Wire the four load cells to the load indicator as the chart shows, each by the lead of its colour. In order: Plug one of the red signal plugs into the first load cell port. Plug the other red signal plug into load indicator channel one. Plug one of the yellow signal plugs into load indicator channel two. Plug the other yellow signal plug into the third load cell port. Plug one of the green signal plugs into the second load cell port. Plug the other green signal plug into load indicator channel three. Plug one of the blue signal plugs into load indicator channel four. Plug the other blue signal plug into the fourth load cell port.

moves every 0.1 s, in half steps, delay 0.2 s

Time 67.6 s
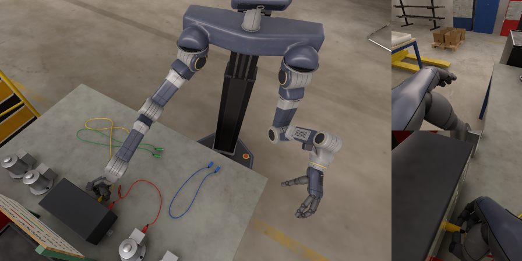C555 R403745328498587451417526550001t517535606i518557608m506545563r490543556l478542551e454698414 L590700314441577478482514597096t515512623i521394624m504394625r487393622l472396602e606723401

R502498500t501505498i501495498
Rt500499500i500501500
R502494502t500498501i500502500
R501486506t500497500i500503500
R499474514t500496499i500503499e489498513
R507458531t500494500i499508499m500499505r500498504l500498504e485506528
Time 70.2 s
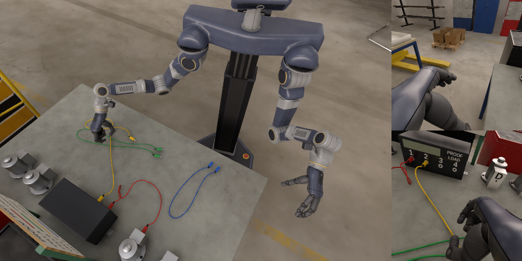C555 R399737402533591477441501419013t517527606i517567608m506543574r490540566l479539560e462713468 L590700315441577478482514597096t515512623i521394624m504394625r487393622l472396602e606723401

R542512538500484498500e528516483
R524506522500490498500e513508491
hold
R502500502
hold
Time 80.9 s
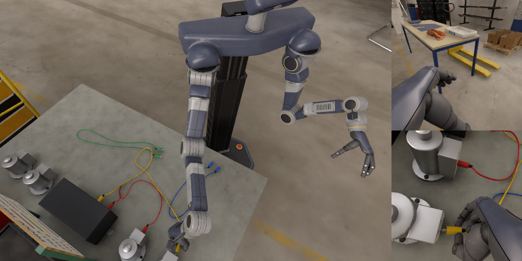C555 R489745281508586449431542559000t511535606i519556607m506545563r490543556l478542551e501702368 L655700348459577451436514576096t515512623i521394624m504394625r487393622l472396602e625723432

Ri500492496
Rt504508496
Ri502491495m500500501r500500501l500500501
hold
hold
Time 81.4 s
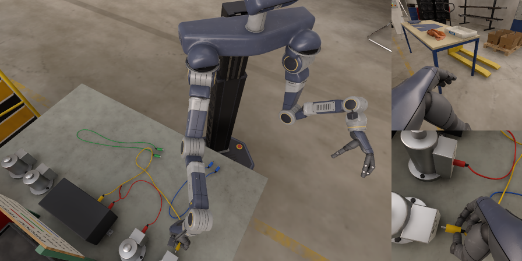C555 R490745282508586449431542560002t515534606i518557608m507545562r490544555l478542550e501703368 L655700348459577451436514576096t515512623i521394624m504394625r487393622l472396602e625723432

R500496502504504498500
R498496502508506495500
R498498496506504497500
R495498490
R493498491
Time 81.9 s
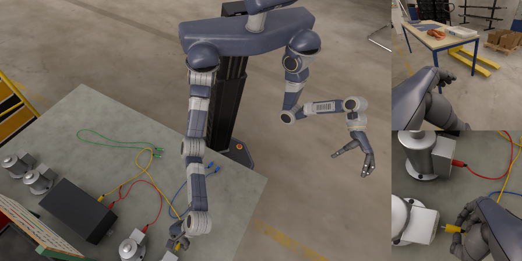C555 R489745282508587452434541563002t515534606i519557608m506545563r490544556l478542551e501701367 L655700348459577451436514576096t515512623i521394624m504394625r487393622l472396602e625723432

R493496493
R496498496
R498496496
Rt502510495i502489494l501500500
R498498498t502512494i502487492
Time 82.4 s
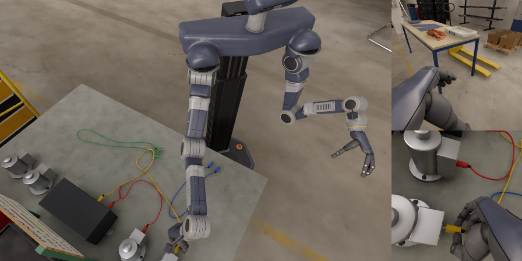C555 R488745280508588452434540563001t514535606i519557608m506545563r490544556l478542551e501698364 L655700349459577451436514576096t515512623i521394624m504394625r487393622l472396602e625723432

Rt503514492i502486491
Rt503515491i500485490
Rt505518490i503482488
R498498496
R495496490
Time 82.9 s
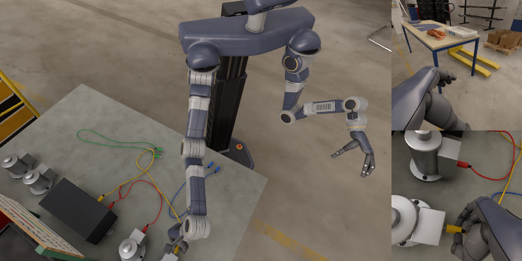C555 R488745280508588452434540563001t513535606i519557608m506545563r490544556l478542551e501698364 L655700348459577451436514576096t515512623i521394624m504394625r487393622l472396602e625723432

R493496487
R490496483
R490494481
R490494481
R493496487
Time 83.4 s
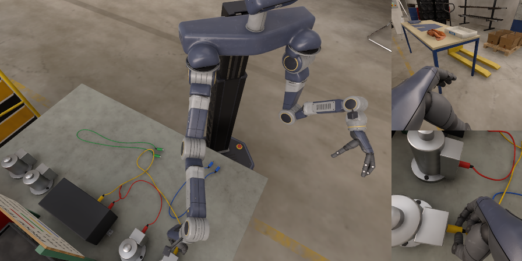C555 R487745278508588453434540564000t512536605i518557608m506545563r490544556l478542551e501695362 L655700349459577451436514576096t515512623i521394624m504394625r487393622l472396602e625723432

hold
R498496496
R500498502
R501498506
R503498508
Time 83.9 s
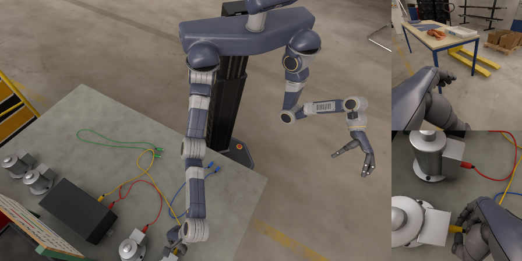C555 R487745278508587452434540563001t513535605i518557608m506545563r490544556l478542551e501696362 L655700348459577451436514576096t515512623i521394624m504394625r487393622l472396602e625723431

hold
Rt503513493i503485490m500500499
Rt503514492
Rt504516491i504483489
Rt503513493i502486491
R500498502t501504498i501495498
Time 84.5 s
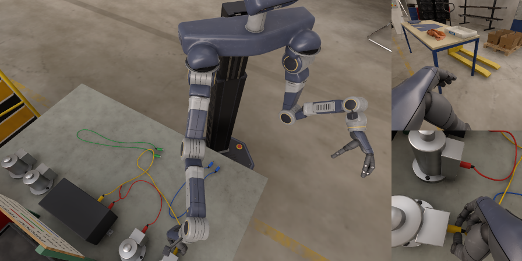C555 R487745278508587452434541563001t514535606i519557608m506545562r490544556l478542551e501697363 L654700348459577451436514576096t515512623i521394624m504394625r487393622l472396602e625723431

Rt500499500i500501500
Rt500498500i500502500
R500498502t500496501i499503499
R497488508t500495501i500504499
R496474517t502492500i499509500m500499505r500498503l501498502
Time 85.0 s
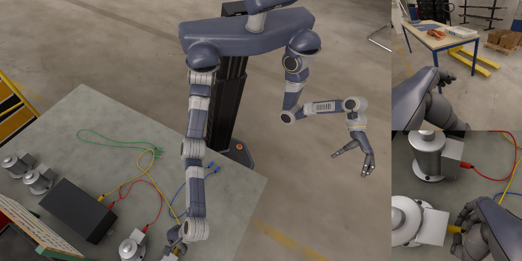C555 R487745278508587452434541563003t513534606i519559608m507545562r490544556l478542551e501697363 L655700349459577451436514576096t515512623i521394624m504394625r487393622l472396602e625723432

R500460534t503496500i499507500m500499506r500496504l500499503
R511452551500498500500m500499506r500498504l501498506
R538454554500486502500t502501500m500500506r500498504l500499503
R563462546503470506500i499500500m500500506r500500506l501498503e505528526
R576474520503456508500m500500505l500499503e507512511
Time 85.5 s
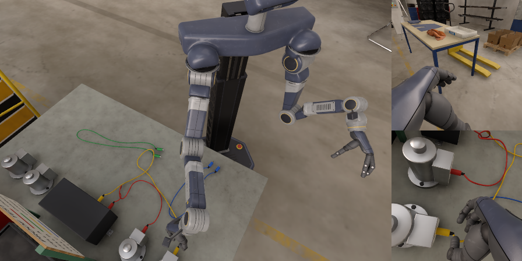C555 R489736286509587452433541562014t516527607i518567608m506544568r490541560l479540555e500704369 L654700349459577451436514576096t515512623i521394624m504394625r487393622l472396602e625723432

R580484494503446510500e510500499
R578490478501442510500
R576492474501440510500l500500501
R574492478499440508500
R577492486497442508500
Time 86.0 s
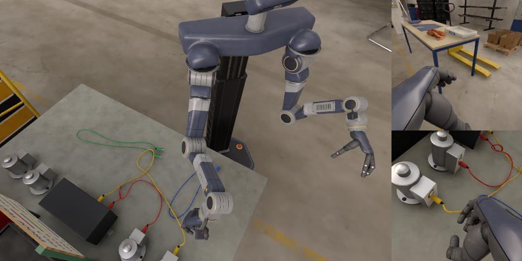C555 R510731287521589460409533525013t517527607i517567608m507544574r490540566l479539559e503705369 L655700348459577451436514576096t515512623i521394624m504394625r487393622l472396602e625723431

R580494494495442509500
R584496497495442509500
R585498503493442509500
R586496511493442507500e501506506
R587498521492442505500e499508508
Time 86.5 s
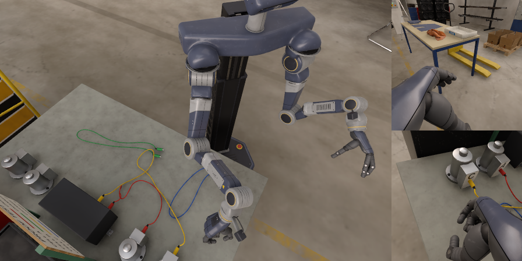C555 R530730284531591472406525477013t517527607i517567608m507544574r490541566l478539559e505705370 L655700349459577451436514576096t515512623i521394624m504394625r487393622l472396602e625723431

R587500527492442505500e501512514
R588500537490442503500e502516518
R585500548490442503500e498518522
R580504558490442501500e495520527
R579506564490442501500e493522529
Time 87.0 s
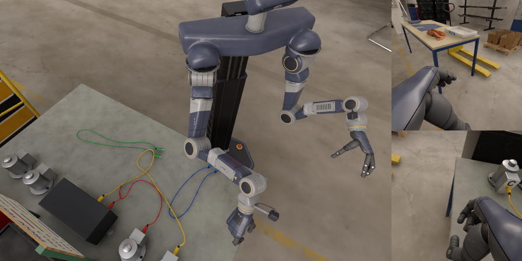C555 R557730292538591486435516426013t517527607i517567608m507544574r490541566l478539559e506709374 L655700348459577451436514576096t515512623i521394624m504394625r487393622l472396602e625723432

R576506573490444499500e493522531
R576506579490442497500
R575506585492442497500
R572506589492444497500
R563506584492448497500
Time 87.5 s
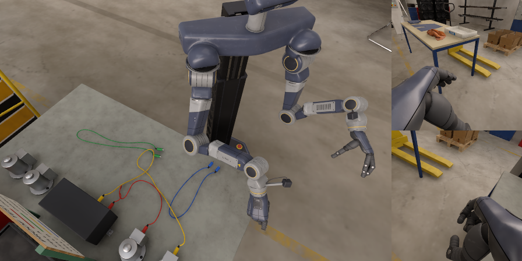C555 R579732311542591500484507402013t517527607i517567608m507544574r490541566l478539559e504715383 L655700349459577451436514576096t515512623i521394624m504394625r487393622l472396602e625723432

R554506573493454495500
R542504558495464494500e495506511
R531504543498476496500e496502502
R514502523498488498500
R505500510
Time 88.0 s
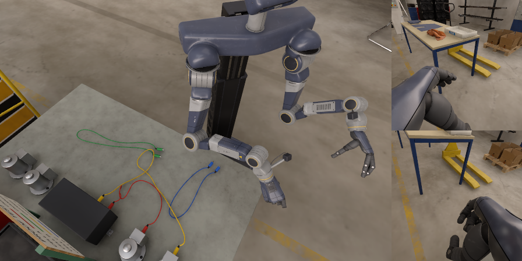C555 R595734331542590511526500403013t517527607i517567608m507544574r490541566l478539559e503718388 L655700349459577451436514576096t515512623i521394624m504394625r487393622l472396602e625723432

hold
hold
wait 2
R496498500
hold
R496498500
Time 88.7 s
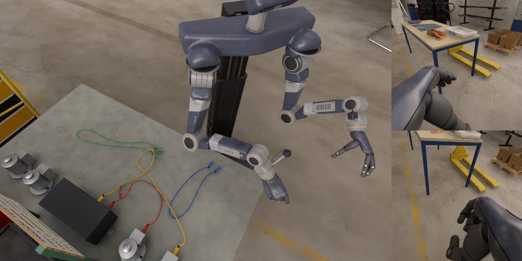C555 R596734333542590512529500404013t517527607i517567608m507544574r490541566l478539559e503718389 L655700349459577451436514576096t515512623i521394624m504394625r487393622l472396602e625723431

hold
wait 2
B499499500
B496494498
B491488496
R494498503 B486482493
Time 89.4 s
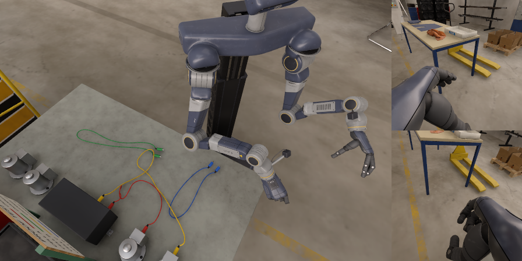C555 R596734332542590512529500404013t517527607i517567608m507544574r490541566l478539559e503718389 L655700349459577451436514576096t515512623i521394624m504394625r487393622l472396602e625723432

B482476491
B478470489
B473465487
B469460486
B467456484
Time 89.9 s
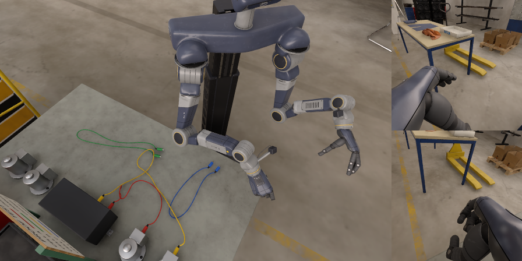C555 R577734337542590511525500403013t517527607i517567608m507544574r490541566l478539559e483719398 L636700352458577453439514578096t515512623i521394624m504394625r487393622l472396602e607723436

B464453482
B461450481
B459447481
B458445480
B457444479
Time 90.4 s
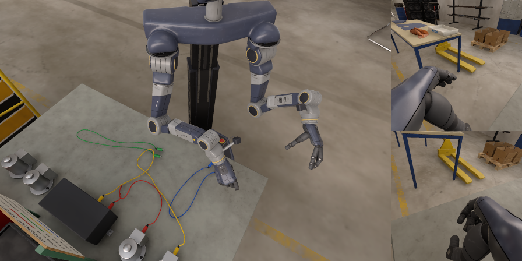C555 R540734349543590508519500402013t517527607i517567608m507544574r490541566l478539559e449718417 L600700359455577456444514582096t515512623i521394624m504394625r487393622l472396602e575723446

B457443479
B457444479
B458445480
R500498502500498500500 B459447481
B461449481
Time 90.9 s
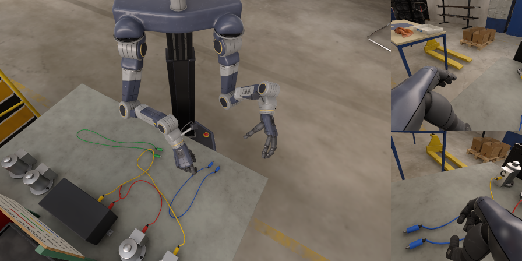C555 R496734366544590505511500401013t517527607i517567608m507544574r490541566l478539559e411718441 L557700372451577459451514586096t515512623i521394624m504394625r487393622l472396602e539723460

B463452482
B466455484
B469459485
B473464487
B477470489
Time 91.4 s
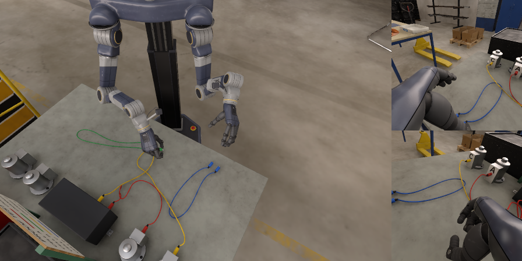C555 R463734383544590502506500400013t517527607i517567608m507544574r490541566l478539559e386718459 L524700385449577462456514589096t515512623i521394624m504394625r487393622l472396602e515723472

B481475491
B485481493
B490487495
B495493497
hold
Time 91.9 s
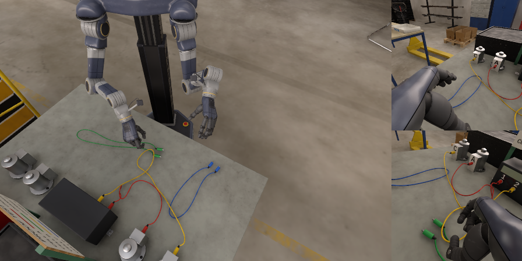C555 R441734395544590501502500400013t517527607i517567608m507544574r490541566l478539559e367718475 L502700394448577464460514590096t515512623i521394624m504394625r487393622l472396602e496723482

hold
hold
hold
hold
hold
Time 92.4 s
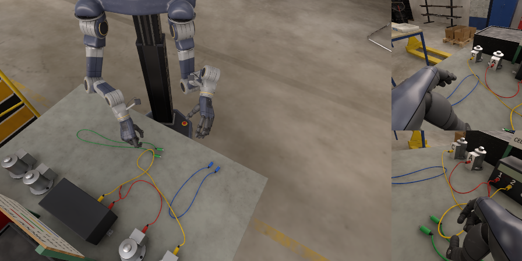C555 R440734395544590501502500400013t517527607i517567608m507544574r490541566l478539559e366718475 L501700394447577465460514591096t515512623i521394624m504394625r487393622l472396602e496723482

hold
hold
R544522501500506500500
R587546501500512500500
R587566503500512500500
